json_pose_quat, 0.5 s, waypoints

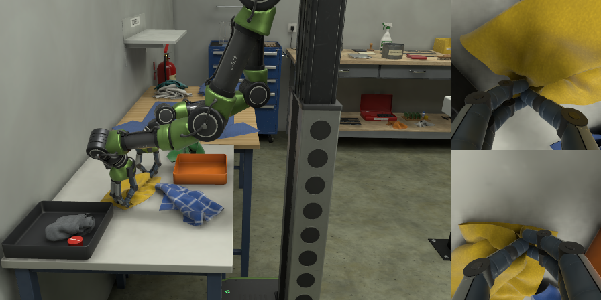R 454 -114 28, 0 0 -100, -92 -38 0, 0, tips 0 -5 145, 12 4 146, -12 5 147. L 495 92 18, 0 0 -100, -64 -77 0, 0, tips 0 2 143, 12 -6 146, -12 -3 146. Base. Camera 164 1305 686, 0 -93 -37, -100 -1 1
{"right": {"position": [0.454, -0.114, 0.028], "rotation": [0.000, 0.831, -0.556, 0.000], "gripper": 0.000, "thumb": [0.000, -0.005, 0.145], "index": [0.012, 0.004, 0.146], "middle": [-0.012, 0.005, 0.147]}, "left": {"position": [0.495, 0.092, 0.018], "rotation": [0.001, 0.940, -0.341, 0.000], "gripper": 0.000, "thumb": [0.000, 0.002, 0.143], "index": [0.012, -0.006, 0.146], "middle": [-0.012, -0.003, 0.146]}, "base": [0.000, 0.000, 0.000]}

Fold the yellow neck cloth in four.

{"right": {"position": [0.454, -0.113, 0.027], "thumb": [0.000, 0.014, 0.134], "index": [0.012, -0.012, 0.138], "middle": [-0.012, -0.012, 0.138]}, "left": {"position": [0.493, 0.094, 0.016], "thumb": [0.000, -0.014, 0.134], "index": [0.012, 0.009, 0.139], "middle": [-0.012, 0.013, 0.138]}}
